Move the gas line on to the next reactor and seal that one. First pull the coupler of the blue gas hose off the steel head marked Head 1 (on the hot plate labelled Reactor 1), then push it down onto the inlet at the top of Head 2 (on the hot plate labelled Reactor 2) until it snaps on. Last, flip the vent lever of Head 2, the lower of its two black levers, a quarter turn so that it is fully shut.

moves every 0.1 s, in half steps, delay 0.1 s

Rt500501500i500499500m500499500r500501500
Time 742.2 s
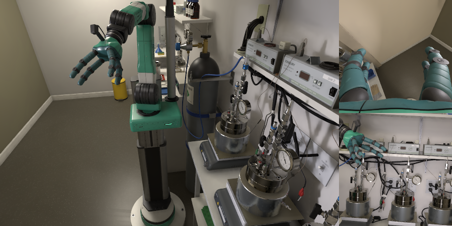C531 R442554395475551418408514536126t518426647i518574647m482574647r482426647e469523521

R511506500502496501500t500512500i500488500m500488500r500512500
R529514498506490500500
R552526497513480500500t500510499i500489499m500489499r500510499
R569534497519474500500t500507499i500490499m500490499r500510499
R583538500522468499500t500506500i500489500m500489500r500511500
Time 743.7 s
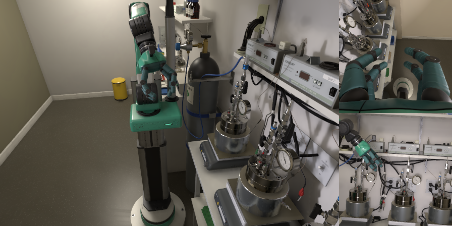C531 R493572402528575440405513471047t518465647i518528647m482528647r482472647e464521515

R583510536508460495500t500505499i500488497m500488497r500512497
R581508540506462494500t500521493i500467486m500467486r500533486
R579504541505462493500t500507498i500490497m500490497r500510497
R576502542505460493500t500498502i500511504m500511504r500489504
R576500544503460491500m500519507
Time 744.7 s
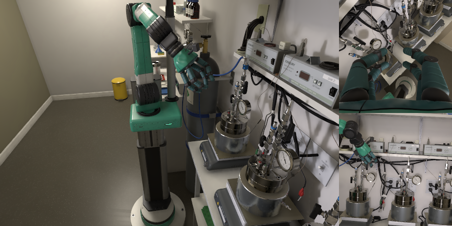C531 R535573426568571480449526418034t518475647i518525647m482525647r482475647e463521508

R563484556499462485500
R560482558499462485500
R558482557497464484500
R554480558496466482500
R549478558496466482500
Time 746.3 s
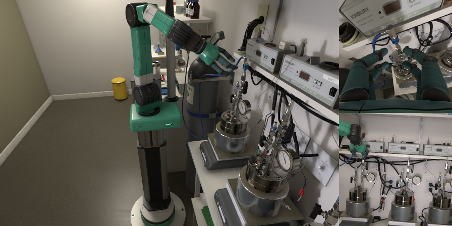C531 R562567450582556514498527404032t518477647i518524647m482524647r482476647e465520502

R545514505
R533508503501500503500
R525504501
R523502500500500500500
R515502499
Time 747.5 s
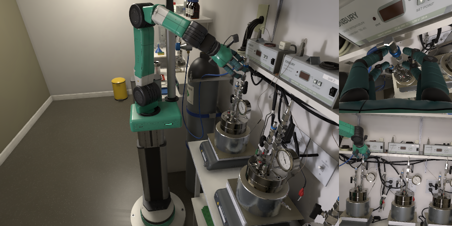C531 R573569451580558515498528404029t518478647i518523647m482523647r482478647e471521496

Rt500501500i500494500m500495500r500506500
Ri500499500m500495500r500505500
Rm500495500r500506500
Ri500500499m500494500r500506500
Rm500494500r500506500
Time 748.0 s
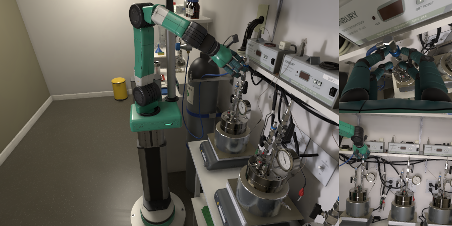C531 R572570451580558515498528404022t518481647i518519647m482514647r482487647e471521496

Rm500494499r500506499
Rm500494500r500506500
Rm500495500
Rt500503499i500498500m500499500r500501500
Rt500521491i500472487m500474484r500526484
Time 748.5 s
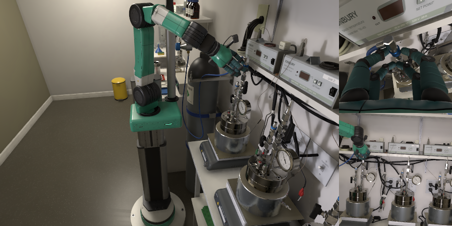C531 R572570451580558515498528404022t518481647i518519647m482508647r482494647e471521496

Rt500538477i500451465m500455460r500545459
Rt500546463i500443444m500448439r500552438
Ri500444446m500449442r500551440
Rt501545464i500444447r500551441
Rt501545465i500444448m500449444r500551442
hold
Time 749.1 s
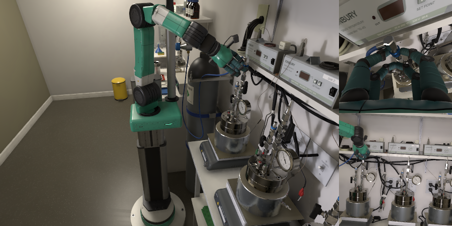C531 R573570451580558515498527404016t519484646i518516645m482505644r482496645e471521496

hold
R496486499
R496476499
R496464499
R496460499
R496456501
R497472501
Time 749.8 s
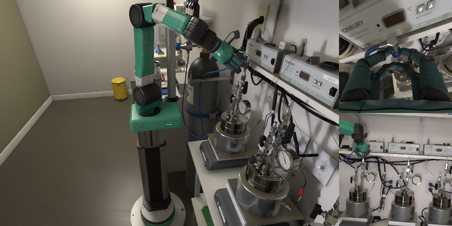C531 R572565451580558514498527404015t519485645i518516645m482505644r482496645e470521497

R503486499
hold
hold
hold
hold
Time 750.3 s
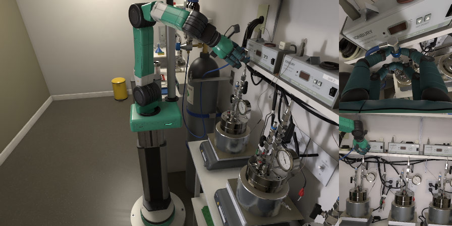C531 R572561451580558515498527404015t519485645i518516645m482505644r482496645e470521497

hold
R493496478500502500500
R486494457497504501500
R480492427497506503500
R477492409495508502500
R480492397495508502500
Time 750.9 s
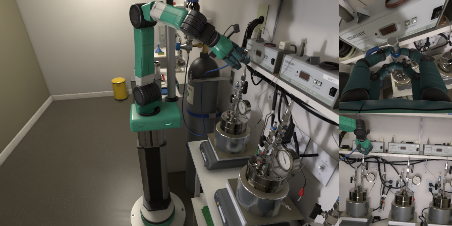C531 R570560444580559512496526404015t519485645i518516645m482505644r482496645e471521494

R485494395495510502500
R490496392494510504500
R495498390494510504500
R501502392493510502500
R507504392493510502500
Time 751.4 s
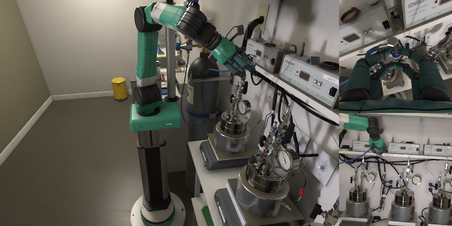C531 R566559415579562503487520403015t519485645i518516645m482505644r482496645e480524477

R513506392493510502500
R520508392494510504500
R524510398495510502500
R524510409495508502500
R519508430496508501500
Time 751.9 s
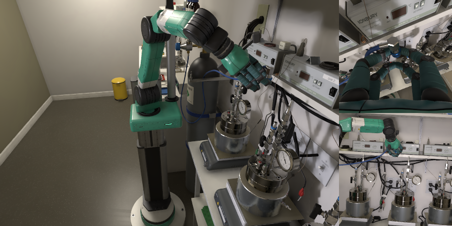C531 R569561391577564494480516403015t519485645i518516645m482505644r482496645e487531461

R514506450496506501500
R508502473
hold
R501498498
hold
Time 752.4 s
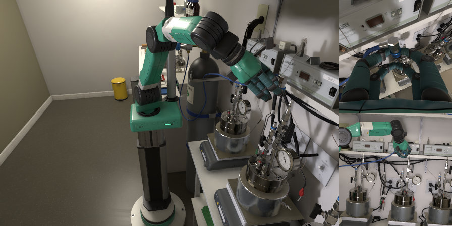C531 R572562380576564490476513404015t519485645i518516645m482505644r482496645e491537452

hold
hold
hold
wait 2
R512500485498500499500
R523500472496500499500
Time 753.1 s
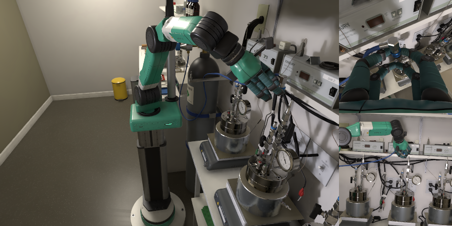C531 R573562379576564489476512404015t519485645i518516645m482505644r482496645e492538451

R527504465496500499500
R524506468497502497500
R516510480t499543467i500444447
R508510490
R502508494498500499500
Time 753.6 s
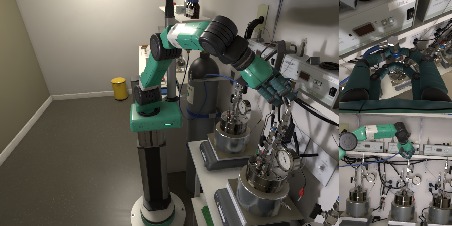C531 R578564373577562488476510403015t519485644i518516645m482505644r482496645e495543446

hold
R498500499
hold
hold
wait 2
R501502498
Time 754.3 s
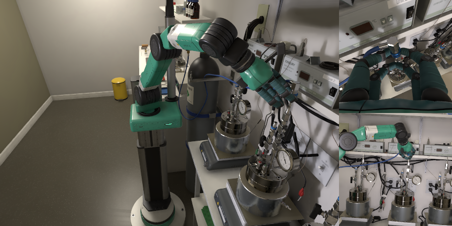C531 R578564373577562487476509403015t518485644i518516645m482505644r482496645e495543446

R501506498
R501508498
R500506500
hold
R501504498
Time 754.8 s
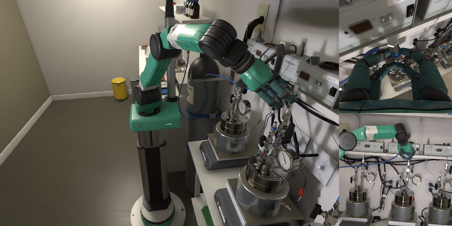C531 R578565373577562487476509403015t518485644i518516645m482505644r482496645e495543446

hold
hold
R501498498
R501494498
R503494497
hold
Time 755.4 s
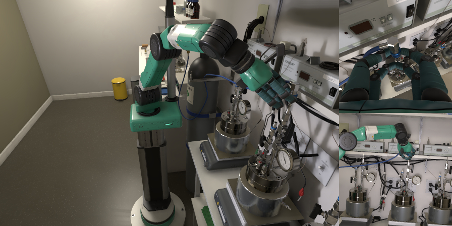C531 R578565373577562487476510403015t518485644i518516645m482505644r482496645e495543446

hold
R501500498
R501504498
R501508498
hold
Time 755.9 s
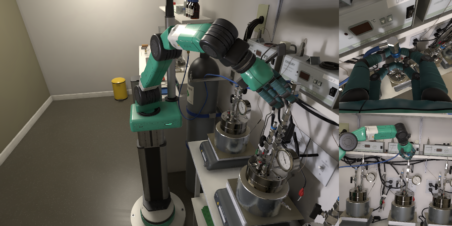C531 R578565373577562487476510403015t518485644i518516645m482505644r482496645e496543446

hold
hold
R498506499
R498510499
R501514498
R501512498
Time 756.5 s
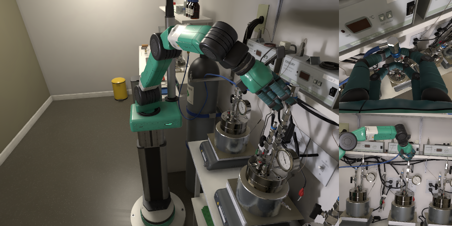C531 R578567373577562487476510403015t518485644i518516645m482505644r482496645e495543446

R501508498
hold
hold
R500502500t500535479i499452464m500456461r500544460
Rt500513495i499480492m500481490r500519490
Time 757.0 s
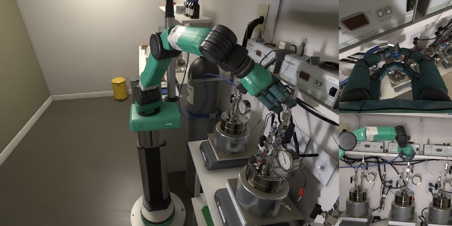C531 R578568373577562487476510403015t518485644i518516645m482505644r482496645e495543446

Rt500499500i500501500m500501500r500499500
Rt500497500i500502500m500503500r500497500
R501500498t500495500i500504500m500504500r500496500
Rt500492501i500506500m500513501r500485501
Rt500490501m500513501r500485501
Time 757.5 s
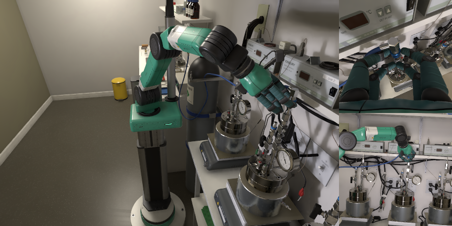C531 R578568372577562487476510403024t518480645i518520646m482509645r482492645e495543446

Rt500490502i500501501m500511501
Rt500493501r500494500
Rt500498501i500499500m500503500
R501498503500498500500t500500501
R501496503499494497500t501501501
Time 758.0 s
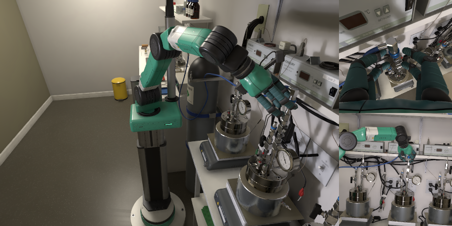C531 R578569372577562487476510403034t518473646i518523647m482522646r482478646e495543446

R500496500496488494500
R497494497495482492500t501500500
R498492495493476491500t500500501
R498492495493472489500
R498492495491472488500
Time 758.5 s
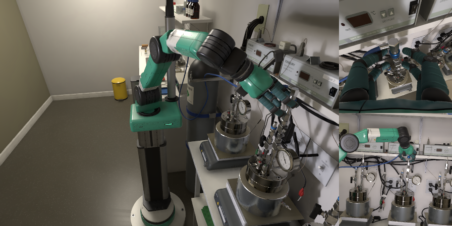C531 R578567372581558494488507401031t519476647i518523646m482522646r482477646e495546442

R498492495493474489500t500500499
R498490495493476489500t500500499
R499494496495480492500
R499496497496486494500
R500498500499492496500
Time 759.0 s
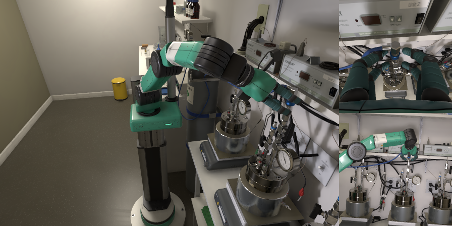C531 R578565371585551508509501400030t519476647i518523646m482522646r482477646e496556432

hold
Rt500501499
R497498501t500501499
hold
Rt500500501
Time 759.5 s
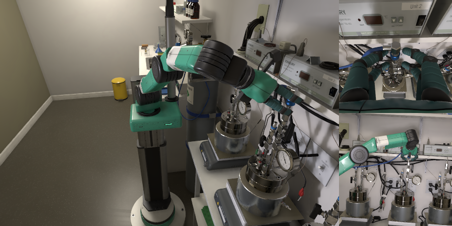C531 R578565371586550511513500401029t518478646i518523646m482522646r482477646e496559430

Rt500504500i500496500m500496500r500504500
Rt500504500
Rt500505500r500504500
Rt500505500i500496500m500496500r500504500
Rt500505500i500496500m500496500r500504500
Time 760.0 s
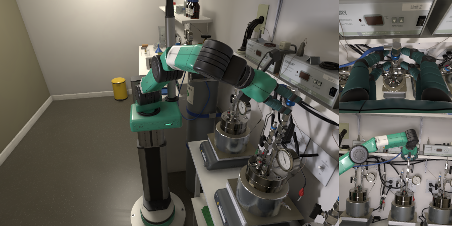C531 R578565371586550511513500401023t518480647i518519646m482519646r482481646e496559430

Rt500506499i500496500m500496500r500504500
Rt500505499i500496500m500496500r500504500
Rt500500499i500501500m500496500r500504500
Rt500499500m500496500r500504500
Rm500496500r500504500
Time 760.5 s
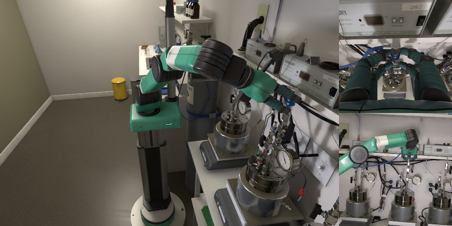C531 R578565371586550511513500401017t518484647i518517647m482514646r482486646e496559430

Rm500496500r500504500
Rm500496500r500504500
Rm500496500r500505500
Rm500496500r500505500
Rt500509497i500488496m500489495r500511495
